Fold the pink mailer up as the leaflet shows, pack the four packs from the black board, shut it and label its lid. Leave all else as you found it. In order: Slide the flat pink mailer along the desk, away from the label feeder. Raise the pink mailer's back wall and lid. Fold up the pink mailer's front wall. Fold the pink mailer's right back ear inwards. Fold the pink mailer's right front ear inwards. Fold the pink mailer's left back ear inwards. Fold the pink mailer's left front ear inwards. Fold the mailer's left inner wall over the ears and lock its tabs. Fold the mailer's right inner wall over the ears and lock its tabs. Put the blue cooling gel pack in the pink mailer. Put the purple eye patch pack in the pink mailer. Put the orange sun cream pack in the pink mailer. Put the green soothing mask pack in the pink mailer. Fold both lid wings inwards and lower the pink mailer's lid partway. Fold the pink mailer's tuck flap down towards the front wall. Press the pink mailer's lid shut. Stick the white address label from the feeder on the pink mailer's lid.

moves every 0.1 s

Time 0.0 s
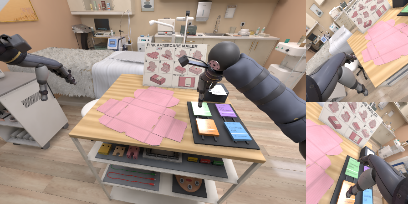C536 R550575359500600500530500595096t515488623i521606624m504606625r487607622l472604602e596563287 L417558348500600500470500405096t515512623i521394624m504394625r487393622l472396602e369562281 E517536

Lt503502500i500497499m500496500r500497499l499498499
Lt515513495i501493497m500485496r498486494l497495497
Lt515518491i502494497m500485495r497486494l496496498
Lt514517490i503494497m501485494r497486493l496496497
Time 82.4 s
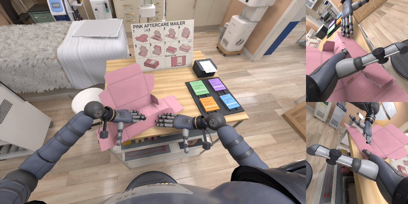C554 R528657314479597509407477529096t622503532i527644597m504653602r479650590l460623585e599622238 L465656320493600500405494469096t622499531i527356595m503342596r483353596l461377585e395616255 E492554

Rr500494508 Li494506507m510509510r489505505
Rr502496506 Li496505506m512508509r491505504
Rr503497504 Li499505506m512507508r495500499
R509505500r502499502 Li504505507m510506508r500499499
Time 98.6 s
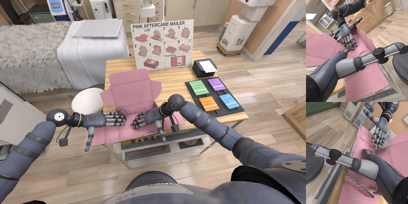C554 R500656321504600503400504495096t622502532i528645595m505659595r483646596l460623585e585621279 L440654316519598505404519478096t622499531i527355595m505346601r483354597l461377585e380608236 E492554

Ri497490511m497490512r498491509 L462502465500489500500i500501501
Ri497490511r498490510 L461502461500488500500i500499499r500500501
Rm498491511r499490510 L468502463500488500500i501498497e478452457
Rm499491511r501491510 L475502468499488500500r501501501
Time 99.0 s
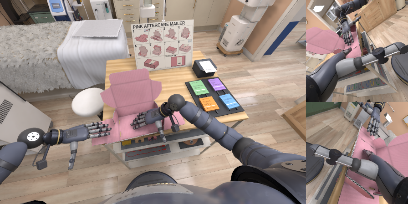C554 R500656321503600503400504495096t622502532i525644596m503658596r480645597l460623585e585621280 L423654299517598509410519461096t622499531i527356597m505346601r481354597l461377585e370592216 E492554

Ri501492508m501491511r503492509 L479503470499488500500i500498497e494466464
Ri502493507m502491511r504491509 L490504463499489499500e513490450
Ri502493507m503490512r504492508 L503505454499489499500i500497496e534508434
Ri501491509m502489512r504493508 L512505447499488500500e551513426
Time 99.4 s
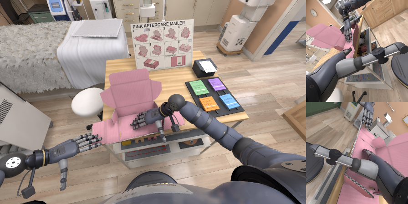C554 R500656320503600503400503495096t622502532i527645595m505658595r483646597l460623585e585621279 L418654285517598511417520448096t622499531i527356597m505346601r482355597l461377585e374585194 E492554

Ri500490510r503491509 L517504444499488501500e568512424
Ri499491510m500489513r501492509 L524506453499489501500i500499498e571510438
Ri498492508m498491511r500494507 L533510475499492500500e560516463
Ri497493508m498492510r499494506 L540512497499495500500e542522487
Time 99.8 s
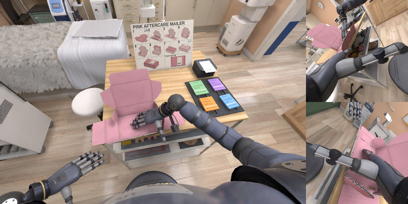C554 R500656321504600503400504496096t622502532i527645595m505658595r483646597l460623585e585621280 L428657263514598514428520433096t622499531i527356597m505346601r482355597l461377585e401590169 E492554

Ri497493508m498491511r498497503 L541512511499497500500i501497496e529526501
Ri498494507m498490512r499499501 L533509514499498500500
Ri498492509r500496504 L516504509
Ri499491510m499489513 Li500499499
